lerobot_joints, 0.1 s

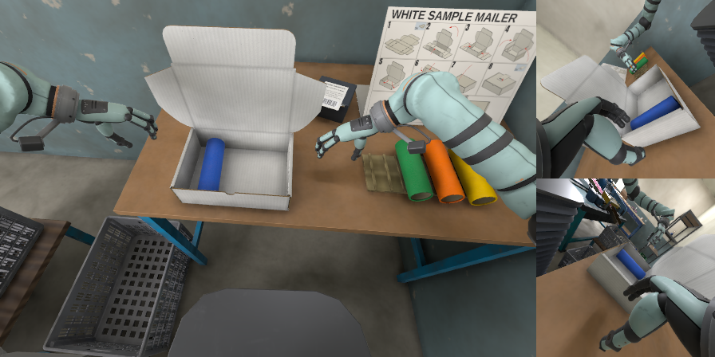R joints 48 52 -32 100 120 -86 -20, 480 -151 903, 1 9 -100, 5 99 9, 70, tips 12 -2 105, 18 80 105, 4 81 106. L joints 29 72 -10 104 133 -79 -25, 468 293 961, 8 -19 -98, -34 92 -21, 44, tips 13 -11 104, 18 -68 105, 3 -68 105. Torso joints 226. Base. Head 2 50. Camera 144 3 1335, 52 2 -85, 3 -100 0
{"right_j1.pos": 48.3, "right_j2.pos": 52.2, "right_j3.pos": -32.5, "right_j4.pos": 100.1, "right_j5.pos": 120.0, "right_j6.pos": -86.2, "right_j7.pos": -20.4, "right_grip.pos": 87, "right_thumb_x.pos": 12.4, "right_thumb_y.pos": -2.2, "right_thumb_z.pos": 104.8, "right_index_x.pos": 18.3, "right_index_y.pos": 80.4, "right_index_z.pos": 105.5, "right_middle_x.pos": 3.8, "right_middle_y.pos": 80.9, "right_middle_z.pos": 105.8, "left_j1.pos": 28.7, "left_j2.pos": 71.6, "left_j3.pos": -10.4, "left_j4.pos": 103.5, "left_j5.pos": 132.9, "left_j6.pos": -79.5, "left_j7.pos": -25.3, "left_grip.pos": 54, "left_thumb_x.pos": 12.5, "left_thumb_y.pos": -11.2, "left_thumb_z.pos": 104.2, "left_index_x.pos": 17.8, "left_index_y.pos": -67.8, "left_index_z.pos": 105.1, "left_middle_x.pos": 3.3, "left_middle_y.pos": -67.7, "left_middle_z.pos": 105.2, "t1.pos": 226.0, "forward.pos": 0.0, "left.pos": 0.0, "turn_left.pos": 0.0, "pan.pos": 1.7, "tilt.pos": 49.9}

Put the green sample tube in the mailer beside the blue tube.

{"right_j1.pos": 45.0, "right_j2.pos": 56.8, "right_j3.pos": -29.5, "right_j4.pos": 97.2, "right_j5.pos": 125.7, "right_j6.pos": -88.6, "right_j7.pos": -26.9, "right_grip.pos": 87, "right_thumb_x.pos": 12.4, "right_thumb_y.pos": -1.4, "right_thumb_z.pos": 104.8, "right_index_x.pos": 18.2, "right_index_y.pos": 80.6, "right_index_z.pos": 105.4, "right_middle_x.pos": 3.9, "right_middle_y.pos": 81.1, "right_middle_z.pos": 105.8, "left_j1.pos": 28.7, "left_j2.pos": 71.6, "left_j3.pos": -10.5, "left_j4.pos": 103.5, "left_j5.pos": 132.9, "left_j6.pos": -79.5, "left_j7.pos": -25.3, "left_grip.pos": 55, "left_thumb_x.pos": 12.6, "left_thumb_y.pos": -11.1, "left_thumb_z.pos": 104.2, "left_index_x.pos": 17.7, "left_index_y.pos": -67.6, "left_index_z.pos": 105.0, "left_middle_x.pos": 3.2, "left_middle_y.pos": -67.5, "left_middle_z.pos": 105.2, "t1.pos": 226.0, "forward.pos": -0.1, "left.pos": 0.2, "turn_left.pos": 0.0, "pan.pos": 1.7, "tilt.pos": 49.9}
